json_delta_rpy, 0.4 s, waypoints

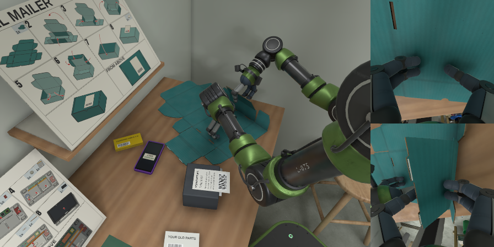R 581 -92 96, 5 30 -95, 9 -95 -29, 42, tips 0 -30 130, 12 28 131, -12 29 131. L 548 28 5, 0 3 -100, 7 -100 -3, 42, tips 0 30 130, 12 -29 131, -12 -29 131. Camera 62 541 740, 59 -41 -70, -58 -82 -1

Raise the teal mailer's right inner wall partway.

{"right": {"position": {"x": 1.8, "y": -0.7, "z": -2.7}, "rotation": {"roll": 0.0, "pitch": 0.1, "yaw": 0.0}, "thumb": {"thumb_x": 0.0, "thumb_y": -0.5, "thumb_z": 0.4}, "index": {"index_x": 0.0, "index_y": 0.7, "index_z": -0.1}, "middle": {"middle_x": 0.0, "middle_y": 0.1, "middle_z": 0.1}}, "left": {"position": {"x": -0.5, "y": 1.3, "z": -9.6}, "rotation": {"roll": 1.3, "pitch": 0.3, "yaw": 0.2}, "grip": 0.38, "thumb": {"thumb_x": 0.0, "thumb_y": 6.4, "thumb_z": 4.0}, "index": {"index_x": 0.0, "index_y": -0.2, "index_z": 0.0}, "middle": {"middle_x": 0.0, "middle_y": -0.4, "middle_z": -0.3}}}
